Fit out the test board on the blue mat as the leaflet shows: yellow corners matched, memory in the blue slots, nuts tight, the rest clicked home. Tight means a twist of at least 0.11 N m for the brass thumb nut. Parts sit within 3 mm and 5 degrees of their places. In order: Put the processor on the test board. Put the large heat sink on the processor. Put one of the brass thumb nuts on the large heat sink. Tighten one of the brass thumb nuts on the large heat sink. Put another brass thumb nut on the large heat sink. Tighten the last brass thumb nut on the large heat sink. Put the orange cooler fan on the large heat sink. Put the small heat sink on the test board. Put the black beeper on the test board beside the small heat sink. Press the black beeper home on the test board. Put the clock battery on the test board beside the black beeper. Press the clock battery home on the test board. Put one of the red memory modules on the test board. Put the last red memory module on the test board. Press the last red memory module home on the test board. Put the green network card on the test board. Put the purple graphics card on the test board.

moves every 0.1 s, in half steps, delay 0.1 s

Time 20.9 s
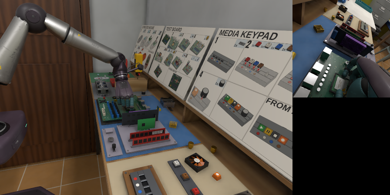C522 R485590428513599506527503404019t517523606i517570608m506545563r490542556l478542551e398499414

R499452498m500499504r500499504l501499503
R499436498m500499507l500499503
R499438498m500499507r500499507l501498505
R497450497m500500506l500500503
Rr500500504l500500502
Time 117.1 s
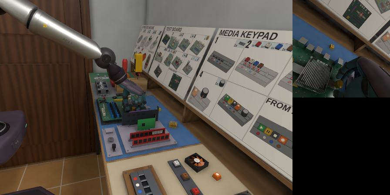C522 R489580413499600498597501525022t514528624i524565625m506566625r490540566l478539560e388487384

R501494497504398499500
R501494497504388501500
R501492497504376501500
R503494497504364501500e606586397
R503494497504356501500
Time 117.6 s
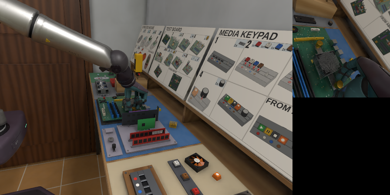C522 R489580413499600498552502585022t514528624i524565625m506566625r490540566l478539560e400493363

R501498496504354501500t501505500i500496500m500495500
R501500496503352501500
R499502498503352503500t500505500i500496500m500494500
R499504498501352504500t500504500i500496500m500495500
R499504498499380504500t500500499i499500500m500499500
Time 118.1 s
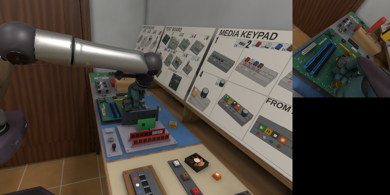C522 R490580413501600500453501588013t515532625i524562625m506560626r490540566l478539560e424514355

R497504497t500506498i499497499m500498499r500500499l501500499
R496502495499496503500t501513496i498494498m500497498r500500497l501500497
R496502495498562501500t501517494i499491497m500495497
R496500495500610500500r500500497l501500497
R496502495500636500500t503515495r500500497l501501497
